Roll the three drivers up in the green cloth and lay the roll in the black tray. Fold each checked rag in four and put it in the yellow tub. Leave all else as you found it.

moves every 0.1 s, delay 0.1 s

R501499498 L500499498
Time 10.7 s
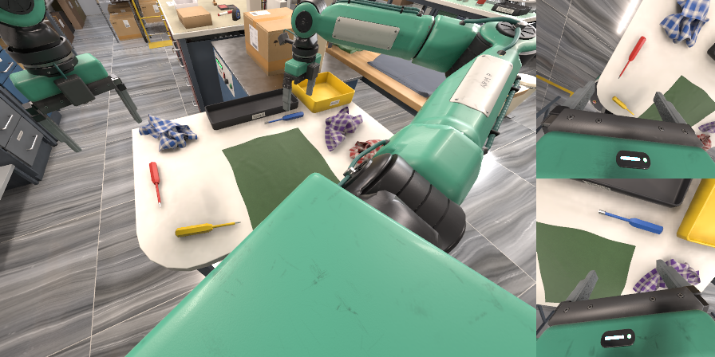C553 R530588398500600499569500573110e611537352 L424564331500600499568500573110e382524248 E453553

R500499498
L499499498
R499499498 B500499499
R498499498 L498499497
R497499498 L498499497 B499499498
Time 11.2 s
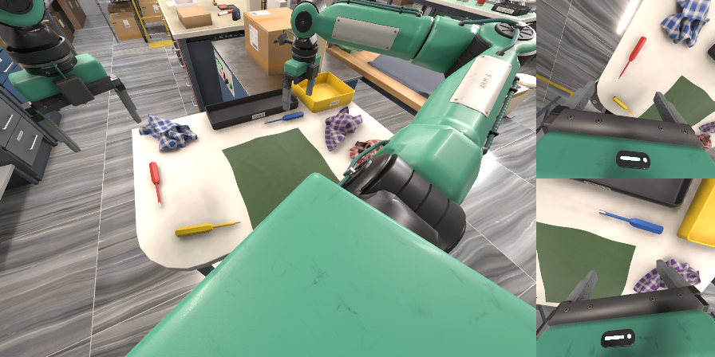C553 R529588398500600499569500573110e610539353 L424564331500600499568500573110e382524248 E453553

R496499498500499500500 L497499496 B499498498
R496498497 L496499496500499500500 B499498498
R496499498 L495499496 B499497497
R494499498e495504505 L494500496 B498497496
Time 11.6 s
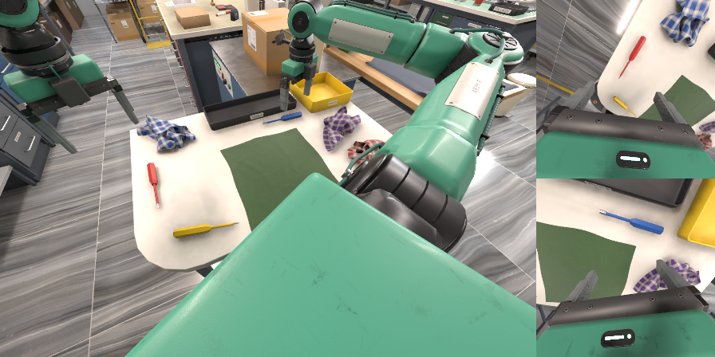C553 R527588398500600499568500573110e609543355 L422564330500600499568501573110e381524247 E453553

R494499497501499500500 L494499494501499500500 B498497496
R493500496 L495499494 B499497497
R491498496500499500500 L493499493500499500500 B499496496
R490498497500499500500 L492499494 B498496495
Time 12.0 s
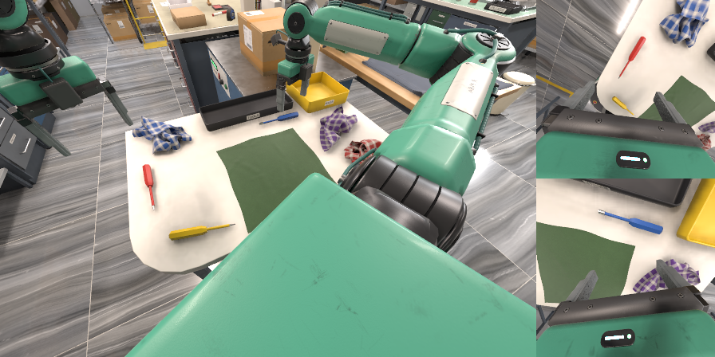C553 R524588398500600500568500574110e607538356 L419564328500600500567500574110e379524245 E453553

R490499497500499500500 L493499494500499500500 B498496495
R490498496500499501500 L493499493 B498496495
R489499496 L491499493500499500500 B498495495
R488499497500499500500 L490499492 B497495494
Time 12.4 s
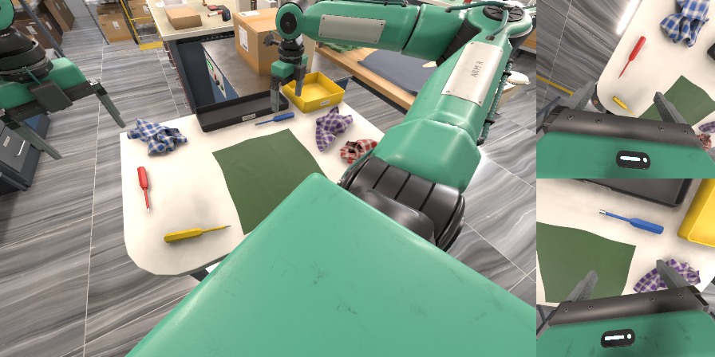C553 R520588397500600500567500575110e604530357 L416564326500600499566500575110e377525242 E453553

R488499497500498500500 L491499492500498500500 B497494494
R487499496 L490499491 B497494493
R486499496500499500500 L490499491500499500500 B498494493
R485499496500499500500 L489499491500499500500 B497494493
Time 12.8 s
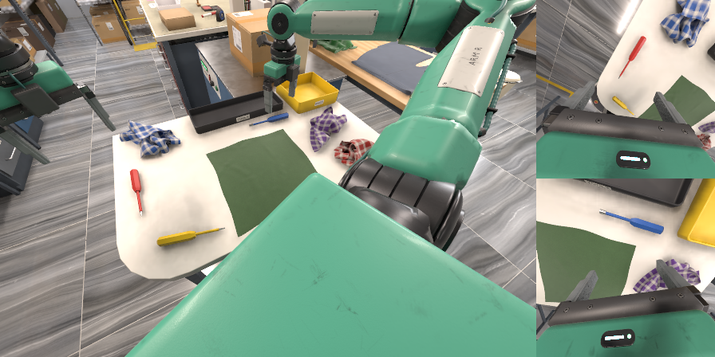C553 R514588396500600499565500576110e598522358 L412564323500600499565500576110e375526239 E453553

R485498495500498500500 L488500491500498500500 B497494493
R486498495 L488499490 B497494493
R484498495500498501500 L489498489500499500500e495498489 B497494492
R483499495 L488499489500498500500 B497493492
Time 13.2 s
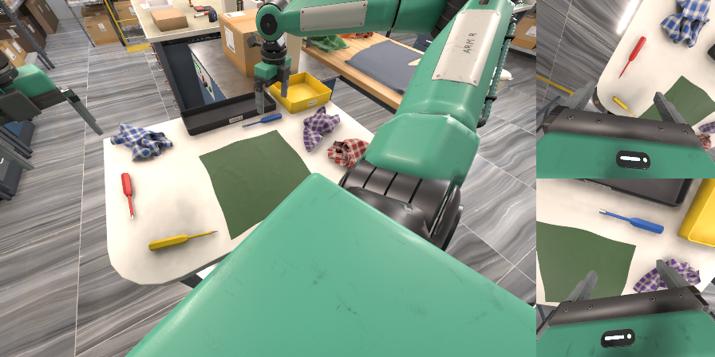C553 R508588395501600499564500577110e592517360 L407564320501600499563500578110e373526234 E453553

R484499495500498500500 L488499490 B497493492
R484499495 L487500490500498500500 B497493492
R483499495501498500500 L487500489 B496493491
R482499494 L487499488500498500500 B496492491
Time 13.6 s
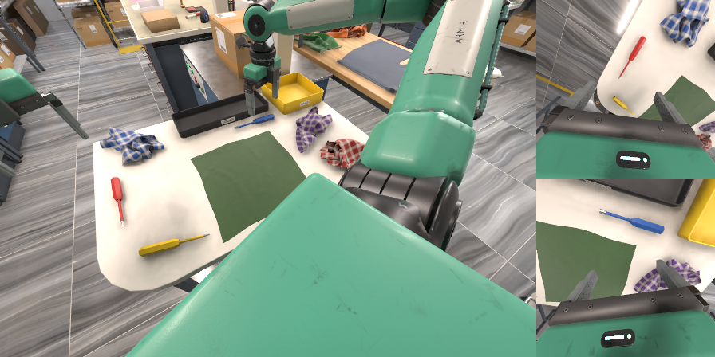C553 R500588393501600499561500579110e585512361 L401564316501600499561500579110e370526229 E453553

R483499494500498500500 L488499488 B496492491
R483499494 L488499488500498500500 B497492491
R482499494500498501500 L487500488500498500500 B497493491
R481498494 L486499488500498500500 B497493491
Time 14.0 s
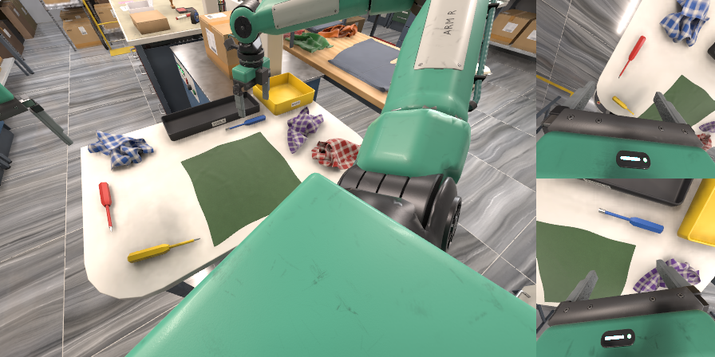C553 R493588392501600500559500580110e578508363 L396564312501600499559500581110e368527224 E453553

R482498493500498500500 L486499487 B496492491
R482498493 L487498487500498500500 B496492491
R483500494500498500500 L488499488 B496492491
R482499494 L488499488500498500500e497498488 B496492491
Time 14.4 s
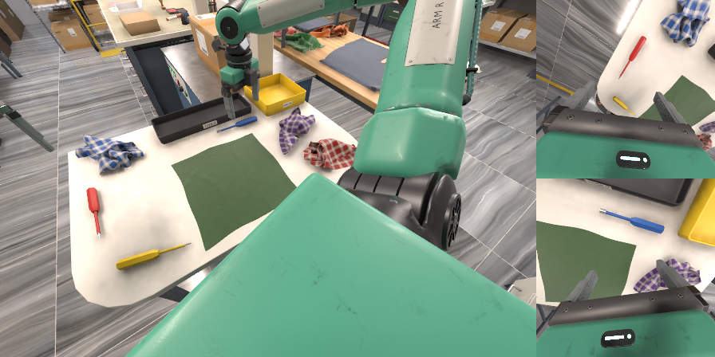C553 R485588390501600500557500582110e570505364 L390564307501600499556500583110e366528219 E453553

R481499493500498500500 L487500487e497498487 B496492491
R482499492500498500500 L487499487500498500500e496502487 B497492491
R482499492500498501500 L487499487500498500500 B497492491
R482499493500498501500 L487499487500498500500 B496492491
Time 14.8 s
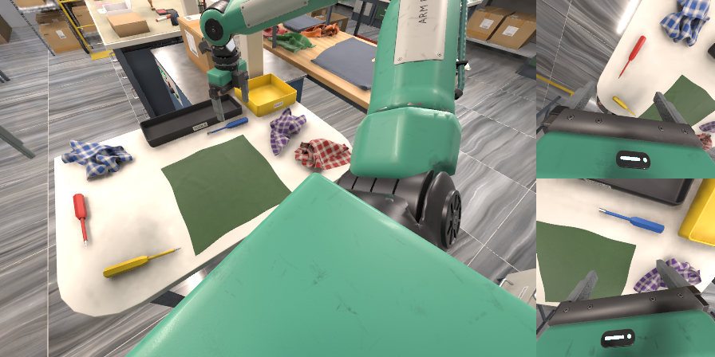C553 R477588387501600500555500584110e562503365 L384564302501600499554500584110e364528213 E453553

R483499493 L488500487 B496493491
R484498493500499500500 L489499487500498501500 B497493491
R483499493500498500500 L488499487 B497493491
R483499493500498500500 L488500488500498500500 B496492491
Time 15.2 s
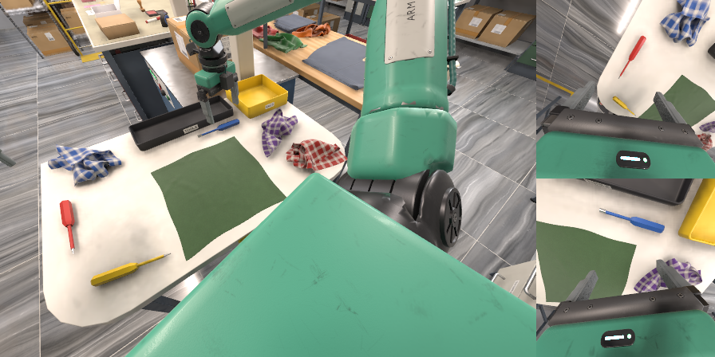C553 R469588385500600499553500585110e555501366 L379564298500600499552501585110e363529208 E453553

R484499493500498500500 L489499488 B496492492
R485499493 L490498487500498500500 B497493492
R485499493501498500500 L490499488 B497494492
R484499493 L489500489500498500500 B497493492
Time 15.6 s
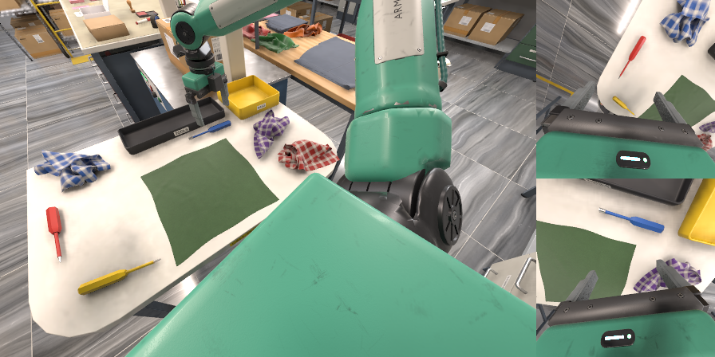C553 R462588382500600499551500586110e547500365 L374564293501600499550501587110e361530203 E453553

R485499493500499500500 L490500489 B497493493
R487499494500499501500 L492499489500499500500 B497494493
R487499493500498501500 L492499489500499500500 B497494492
R487499493 L491499489500498500500e500498491 B497494493
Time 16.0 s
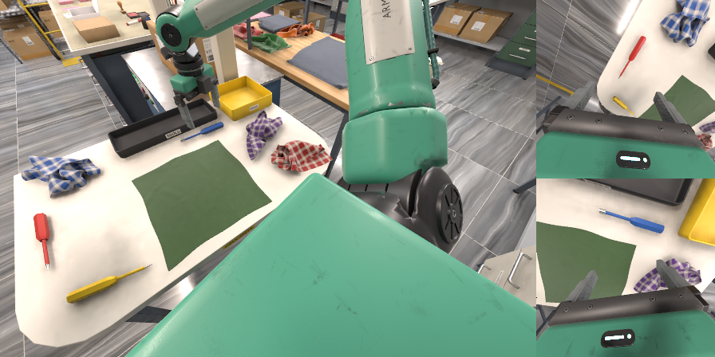C553 R456588380500600500549500587110e542500365 L370564289501600499548500587110e361531198 E453553

R488499494500499500500 L492499490e500498492 B497494494
R489499495500499500500 L492499491500499500500 B498495494
R489499494500499500500 L493499491500499500500 B498495493
R489500494500499500500 L493499491 B498495494
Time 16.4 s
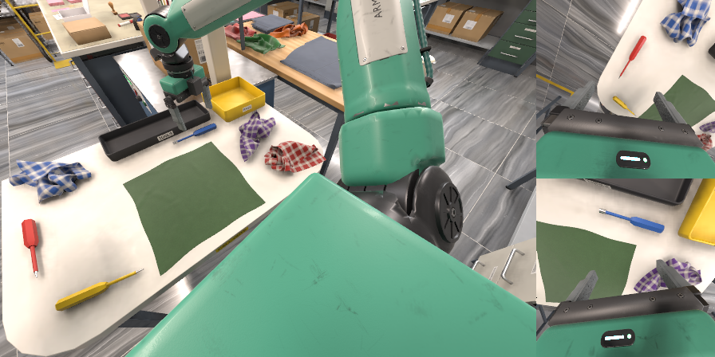C553 R450588378500600500547500588110e536499365 L366564285501600499547500588110e361530194 E453553

R490499495500499500500 L494499491500499500500 B497495495
R492498495500499500500 L495499492 B498495495
R492499495500499500500 L495499493500499501500 B498496495
R492499496500499500500 L495499494500499501500 B498496495
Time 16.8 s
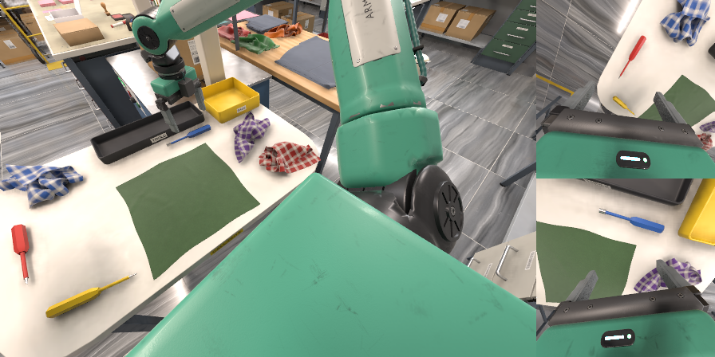C553 R446588376501600500546500589110e532499364 L363564282501600499546500589110e360531191 E453553

R493500496500499500500e492505502 L495500493500499500500 B498497496
R494499496e494507504 L497499493 B499497497
R495499496500499500500e494508504 L497499494500499500500 B499497497
R495499497e494507503 L497499496 B499497497
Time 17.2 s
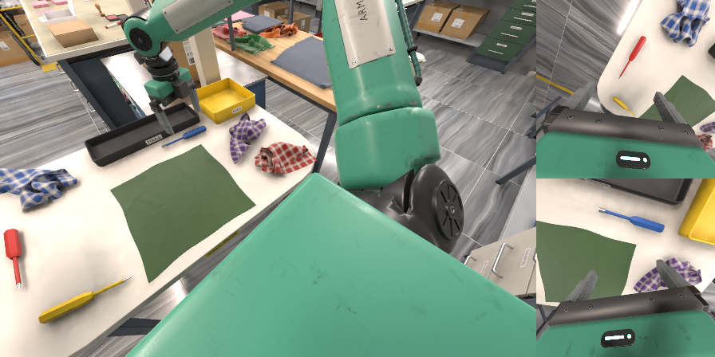C553 R443588375501600500545500589110e530501365 L361564279501600499544500590110e360532189 E453553

R496500498e495506502 L498499496 B499498497
R497499497e496505502 L499499496 B499498498
R497499497e496505502 L499499496 B499498498
R498499498e497504502 L499499497500499500500
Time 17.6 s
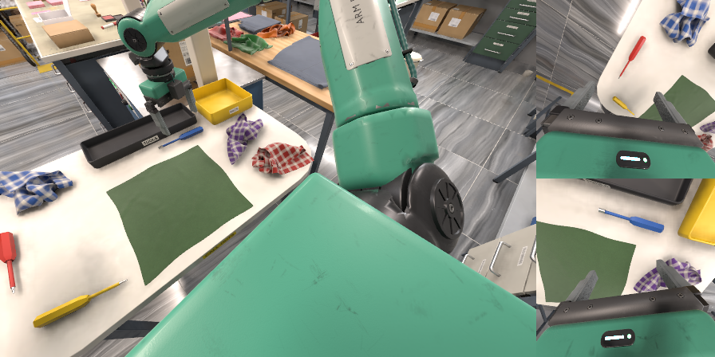C553 R441588374501600500544500590110e529503366 L360564278501600499544501590110e360532187 E453553

B500500499
hold
R500499499 L500499499
hold
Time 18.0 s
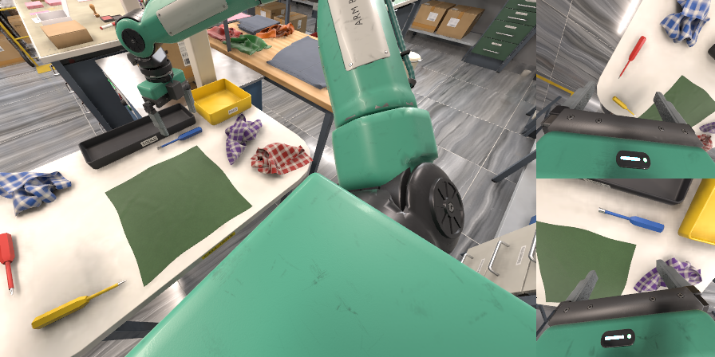C553 R440588374501600500544500590110e528503366 L359564277501600499543501590110e360532187 E453553

R501499499500499501500
hold
R501499500500500500500
hold
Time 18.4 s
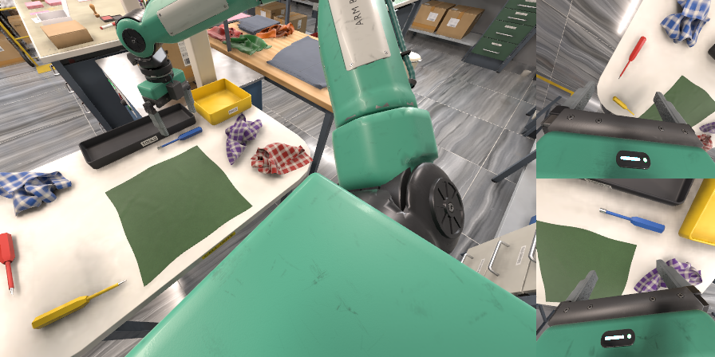C553 R440588373500600500544500590110e528503366 L359564277501600499543501590110e360532187 E453553

hold
hold
E510500
E534500
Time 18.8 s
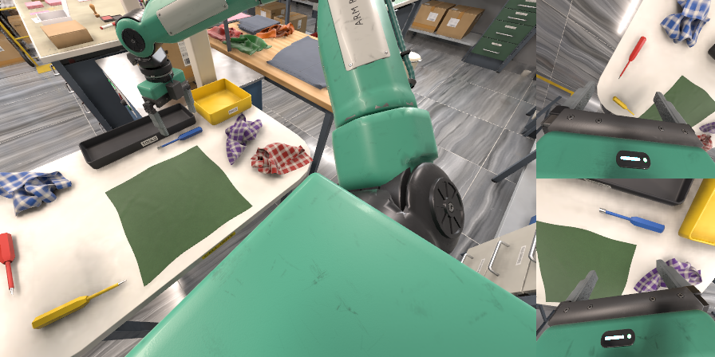C553 R441588374500600500544500590110e529503366 L360564278501600499544501590110e360532188 E453553

E567499
E600499
E622498
E628498
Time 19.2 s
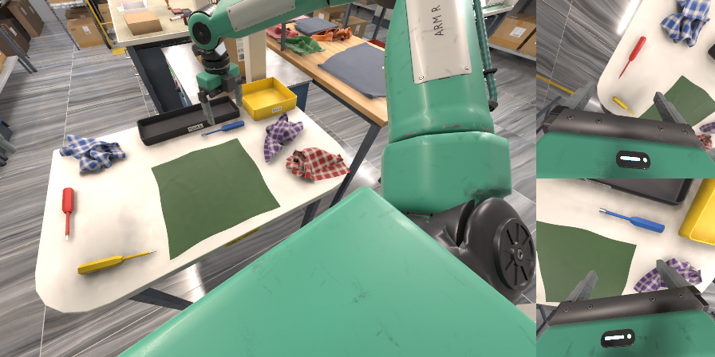C553 R494588387500600499573500569110e574503348 L385564325500600499572501569110e353532240 E473552

E617498
E590499
E555500
hold
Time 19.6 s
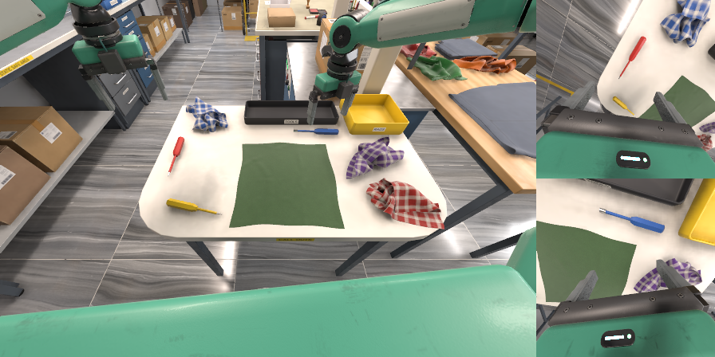C553 R559588376500600499595500532110e616504308 L434564366500600499594501533110e371532302 E498552

hold
hold
hold
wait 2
B499498499
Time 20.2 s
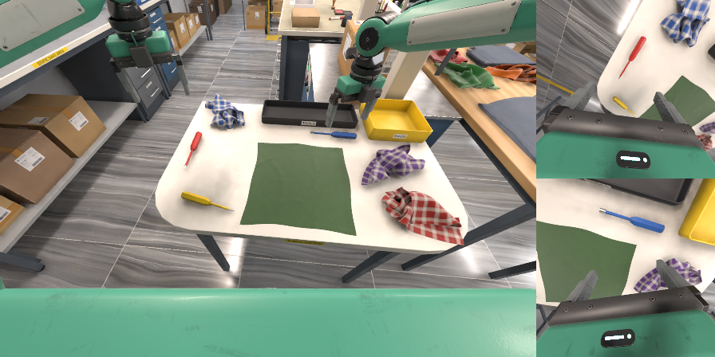C553 R564588375500600499596500529110e619504305 L439564369500600499596501530110e373532307 E500552

B496490492
B491476480
B486463471
B485459468
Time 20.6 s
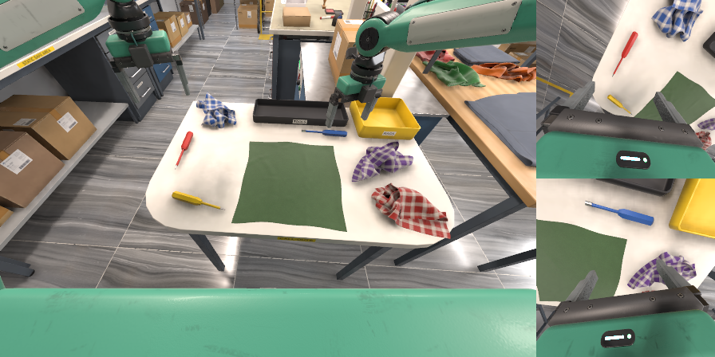C553 R565588374501600499596500529110e621503304 L440565368500600499596500530110e375532306 E500552

B487465472
B492479483
hold
hold
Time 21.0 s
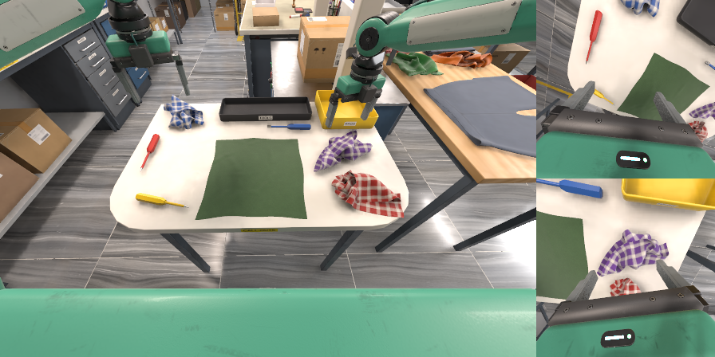C553 R563588375499600500596501529110e616504306 L438564369499600499596501529110e371532307 E500552

hold
hold
hold
hold
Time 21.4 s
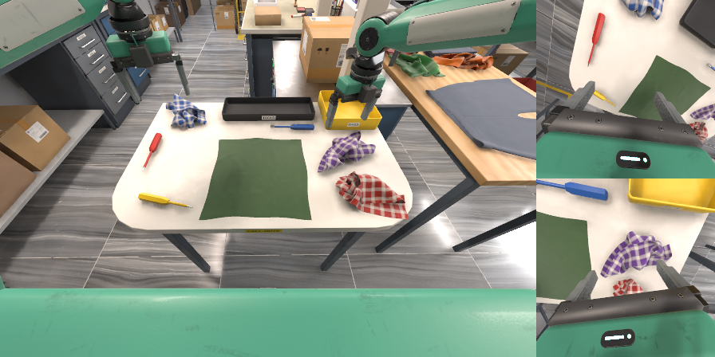C553 R564588374500600499596500529110e618504305 L439564369500600499596501529110e373532307 E500552

hold
hold
hold
hold
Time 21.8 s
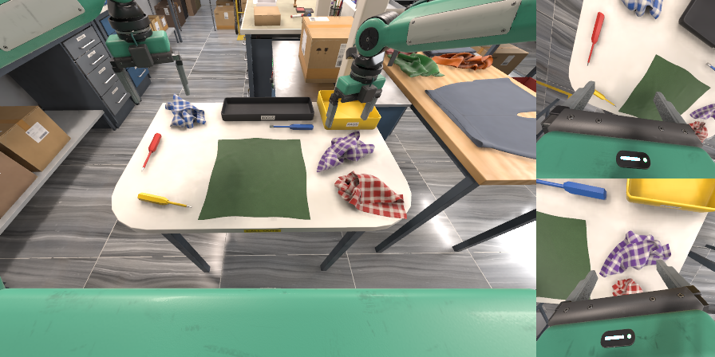C553 R564588374500600499596500529110e619504305 L439564369500600499596501530110e373532306 E500552

E493497
E473491
E442482
E408471
E379462
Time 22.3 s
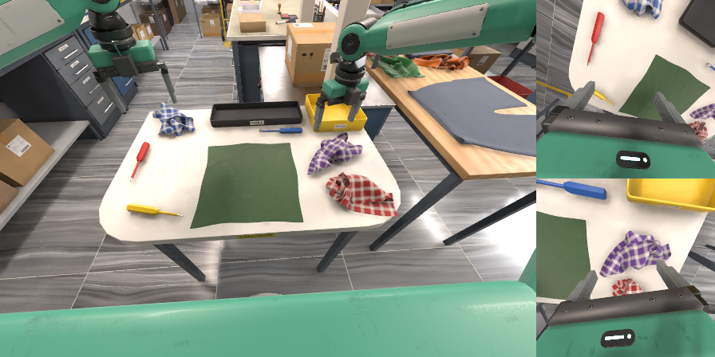C550 R544589381500600499591500542110e607504319 L420565358500600499590501543110e364533287 E492549

E359455
E349453
E352454
E365458
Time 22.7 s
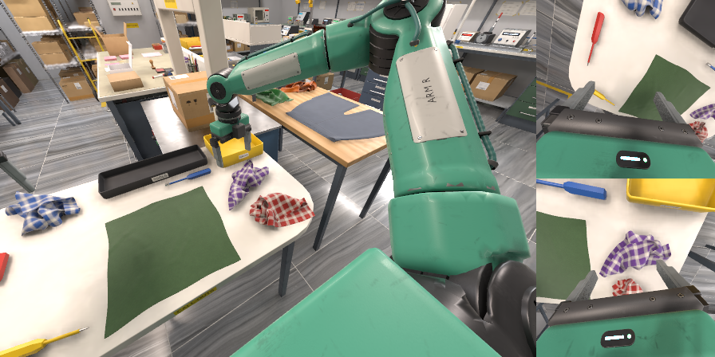C540 R454593375500600500552500585110e541508360 L364569287501600499551501586110e357536197 E458539

E391466
E424476
hold
hold
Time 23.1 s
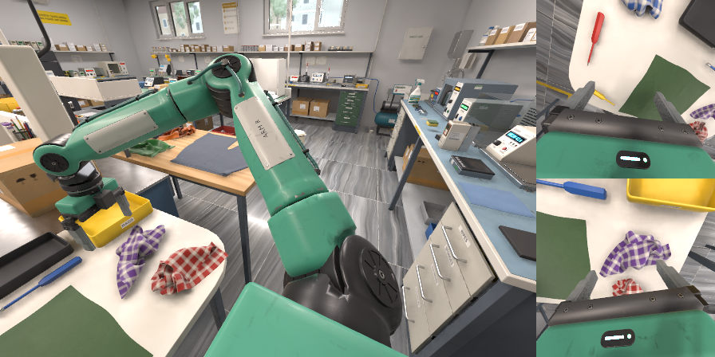C531 R394596337501600500509500600110e479511361 L353572219501600499509501600110e385540134 E432531

hold
hold
hold
hold
hold
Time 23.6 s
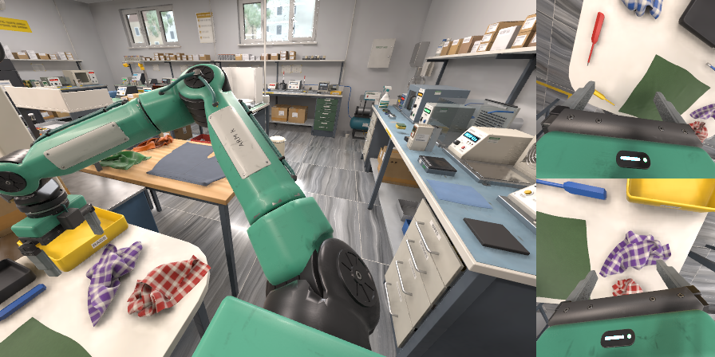C531 R390596333501600500505500600110e474512360 L353572213501600499505501600110e389540130 E430530

E506502
E525508
E555517
E588528
E618537
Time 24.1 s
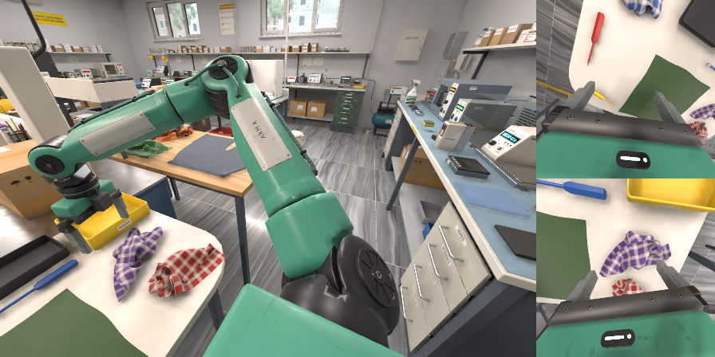C534 R412595352501600500524500597110e499510364 L353571241501600499523501597110e373539153 E441533

E640544
E651547
E649547
E635542
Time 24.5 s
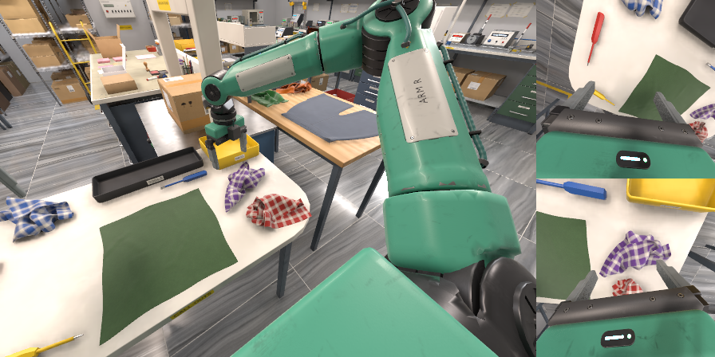C545 R500591385500600499575500566110e578506343 L388567328500600499575501566110e354534244 E476544

E611535
E579525
hold
hold
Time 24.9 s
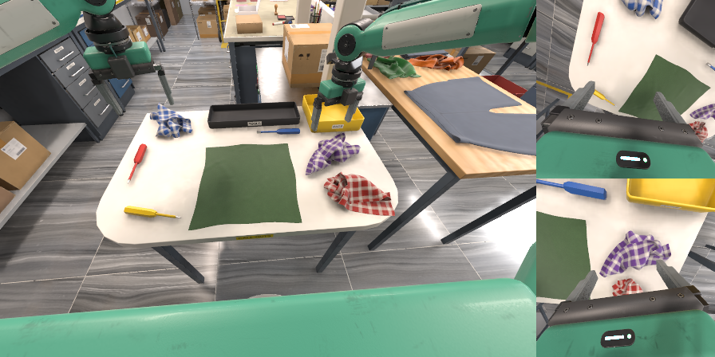C553 R562588375500600499595500530110e617504306 L437564368500600499595501531110e372532305 E499552

hold
hold
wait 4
R502498499
R506496499
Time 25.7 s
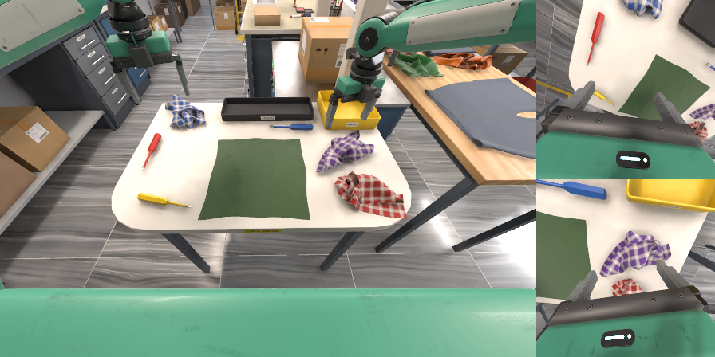C553 R564588375500600499596500529110e619504305 L439564369500600499596501530110e373532306 E500552

R510494498501501499500
R515492497501502498500
R520489497501502497500e504493491
R524487496502502497500e506491488
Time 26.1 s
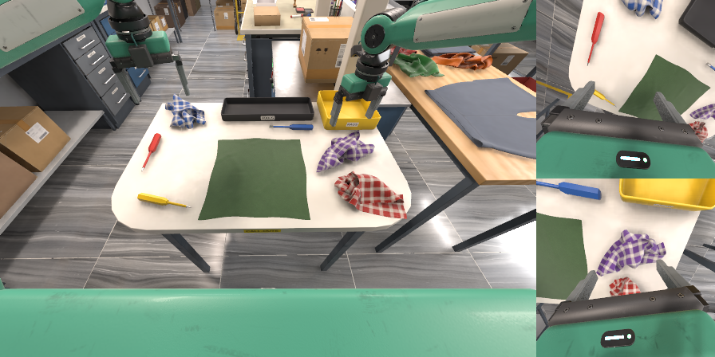C553 R569586374502600500596498527110e621502301 L439564369500600499596501530110e373532306 E500552

R527485495502503497500e508491486
R532483493502504497500e510491484
R535482492502504497500e512491481
R538481489502504496500e513491478
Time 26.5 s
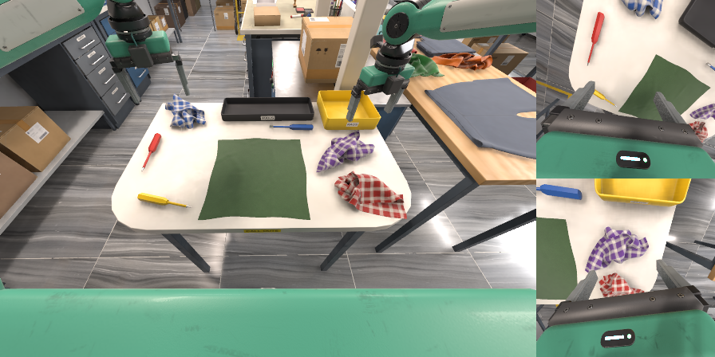C553 R582579372506600503597493522110e626497293 L439564369500600499596501530110e373532306 E500552

R541480486502505496500e514492475
R542479484501505497500e514492473
R544479482501506497500e515493471
R544481478501506497500e517495469
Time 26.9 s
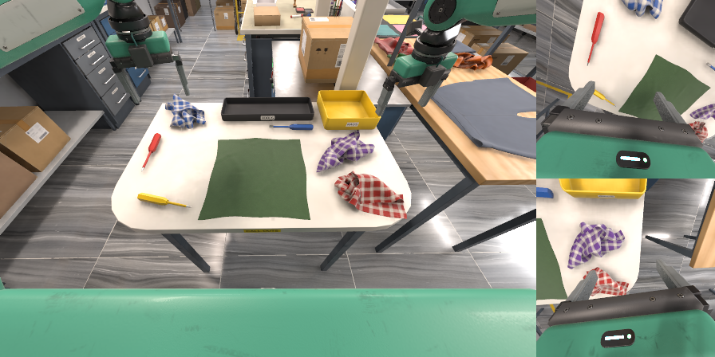C553 R599571366511599505598489515110e633494280 L439564369500600499596501530110e373532306 E500552

R544483475501506497500e518497467
R543484473501506498500e518500465
R541487470501506499500e518503464
R540490468500505500500e518506464
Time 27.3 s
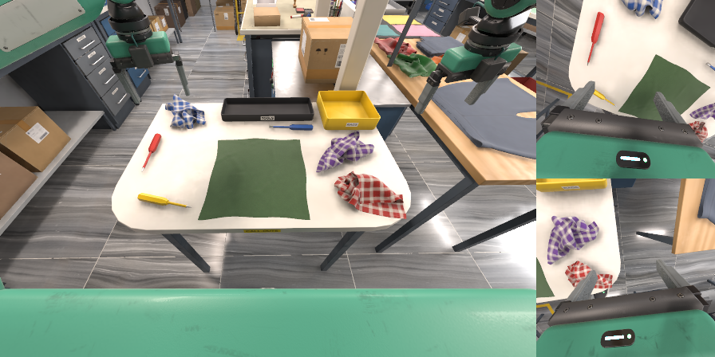C553 R617564355514599506599485506110e642494263 L439564369500600499596501530110e373532307 E500552

R537493467499505501500e517509465
R534497466499505502500e518513465
R529501466499504502500e518516466
R524504466499503503500e517519468
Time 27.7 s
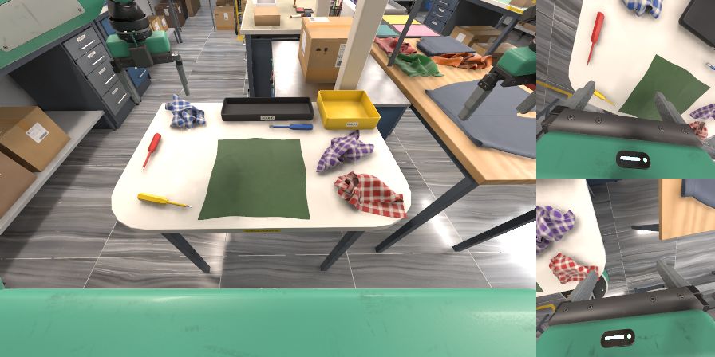C553 R633563341512599504599488499110e650500247 L439564369500600499596501530110e373532307 E500552

R520508468499502504500e516523470
R515511470498500504500
R509514472498499505500
R504516475499498505500e514532481
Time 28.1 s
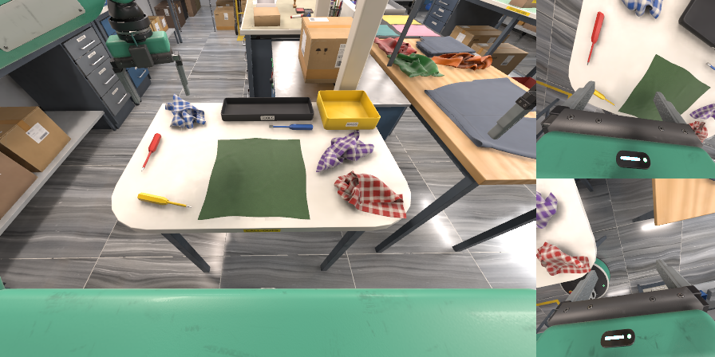C553 R640567329506600502600494498110e657511234 L439564369500600499596501530110e373532307 E500552

R500517478499497506500e513533485
R495518482498496506500e512534491
R490518485498494505500e511535496
R486518489499493505500e510537500
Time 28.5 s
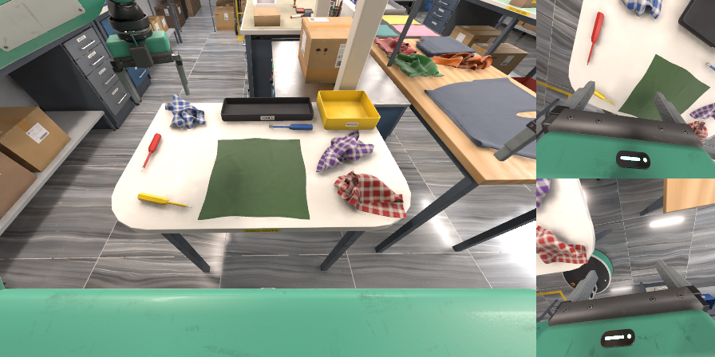C553 R639575320496600501600504503110e662526228 L439564369500600499596501530110e373532307 E500552

R482516492499492505500e509537504
R480514495499491504500e507535510
R478512497499490503500e506535514
R476510499500489503500e505534516
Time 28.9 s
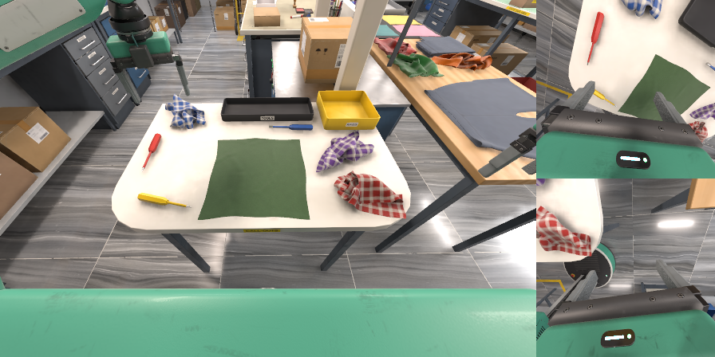C553 R632582318490599499598510516110e665540231 L439564369500600499596501530110e373532307 E500552

R475508501500489502500e504530518
R474506502500489501500e502526521
R474504503501488501500
R475502503501488500500e500521523
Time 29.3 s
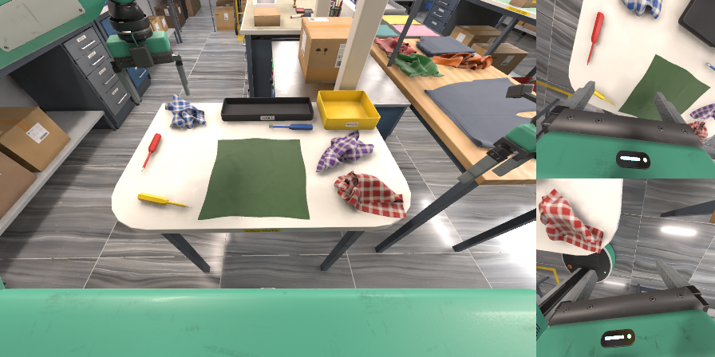C553 R621586319487599497594513532110e666550238 L439564369500600499596501530110e373532307 E500552

R476500503501489499500e499517524 Le501499501
R476499503501489499500e498513525 Le501500500
R477497503502489498500e497510525
R479496503502489498500e497509523
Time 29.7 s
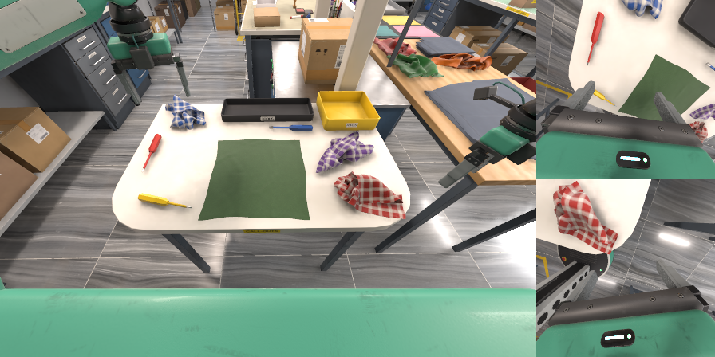C553 R611586321489599497587511548110e665556248 L439564369500600499596501530110e373532307 E500552

R481496502501490498500e497505522
R483496502501491497500e497501521
R485495502502492497500
R486495501502493497500
